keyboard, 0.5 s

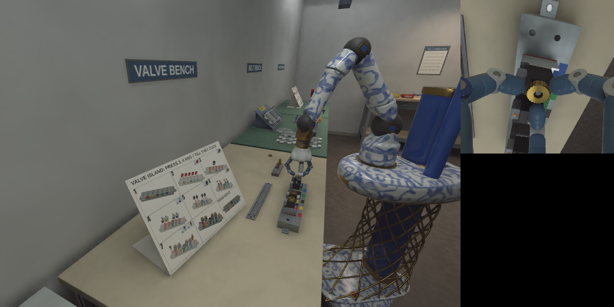R 314 471 867, 0 100 0, 75 0 -67, 29, tips 0 -23 133, 19 11 133, -19 11 133. Base. Camera 565, 0 38 92, 100 -1 0

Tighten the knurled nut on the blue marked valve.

> q8 x1
